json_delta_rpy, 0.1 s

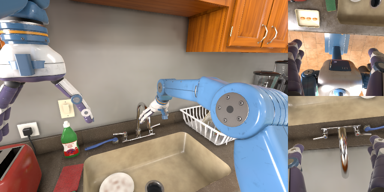R 726 -341 438, 52 -3 -85, 6 100 0, 126, tips 0 -75 146, 12 74 147, -12 74 147. L 451 46 636, 0 0 -100, 1 -100 0, 126, tips 0 75 145, 12 -74 147, -12 -74 147. Camera 165 -37 770, 87 -38 -31, -40 -92 1

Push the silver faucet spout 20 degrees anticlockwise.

{}
